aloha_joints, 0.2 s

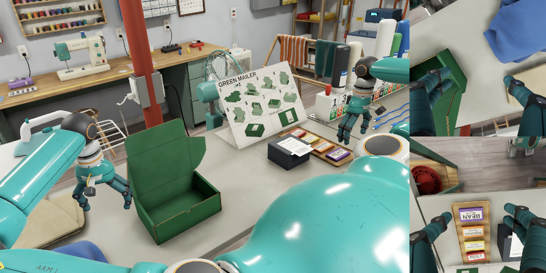R joints 109 131 -91 106 108 -84 -88, 316 -574 135, 0 3 -100, 9 100 3, 88, tips 0 -53 146, 12 52 147, -12 52 147. L joints 105 74 -58 104 96 -97 -65, 523 233 174, 10 -3 -99, 50 87 3, 88, tips 0 53 146, 12 -51 147, -12 -52 146. Torso joints 395. Base. Camera -115 323 674, 73 -47 -49, -59 -80 -9
[1.827, 1.297, -1.019, 1.808, 1.681, -1.691, -1.136, 0.69, 0.000, 0.053, 0.146, 0.012, -0.051, 0.147, -0.012, -0.052, 0.146, 1.895, 2.284, -1.588, 1.844, 1.880, -1.467, -1.531, 0.70, 0.000, -0.053, 0.146, 0.012, 0.052, 0.147, -0.012, 0.052, 0.147, 0.395, 0.000, 0.000, 0.000]

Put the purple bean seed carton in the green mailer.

[1.830, 1.291, -1.020, 1.808, 1.680, -1.694, -1.130, 0.69, 0.000, 0.053, 0.145, 0.012, -0.052, 0.147, -0.012, -0.052, 0.146, 1.894, 2.283, -1.593, 1.837, 1.881, -1.463, -1.538, 0.70, 0.000, -0.053, 0.146, 0.012, 0.052, 0.147, -0.012, 0.052, 0.147, 0.395, 0.000, -0.006, 0.013]
